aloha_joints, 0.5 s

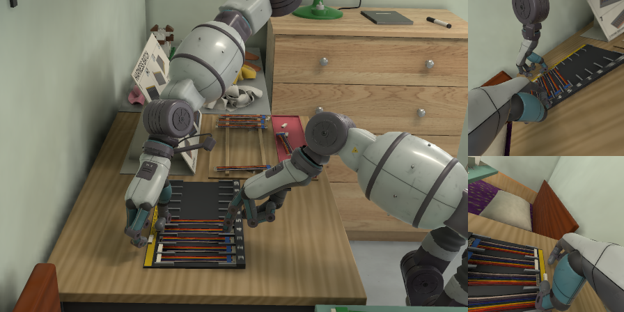R joints 89 6 -117 60 108 -20 -21, 749 194 17, 0 4 -100, 42 91 4, 26, tips 24 26 133, 25 90 135, 9 54 92. L joints 10 32 -22 124 7 -77 37, 513 199 43, -2 1 -100, -100 -3 2, 0, tips 44 -96 117, 40 -136 150, 7 -50 81. Torso joints 543. Base. Camera 594 1237 697, -1 -91 -42, -100 0 3
[0.171, 0.558, -0.391, 2.158, 0.128, -1.338, 0.640, 0.00, 0.044, -0.096, 0.117, 0.040, -0.136, 0.150, 0.007, -0.050, 0.081, 1.547, 0.100, -2.046, 1.050, 1.888, -0.351, -0.372, 0.22, 0.024, 0.026, 0.133, 0.025, 0.090, 0.135, 0.009, 0.054, 0.092, 0.543, 0.000, 0.000, 0.000]

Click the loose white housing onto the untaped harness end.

[0.171, 0.555, -0.392, 2.150, 0.123, -1.329, 0.640, 0.00, 0.044, -0.096, 0.117, 0.040, -0.136, 0.150, 0.007, -0.050, 0.080, 1.721, -0.022, -2.413, 1.123, 1.777, -0.117, 0.207, 0.22, 0.024, 0.026, 0.134, 0.025, 0.090, 0.135, 0.009, 0.054, 0.092, 0.543, 0.000, 0.000, 0.000]
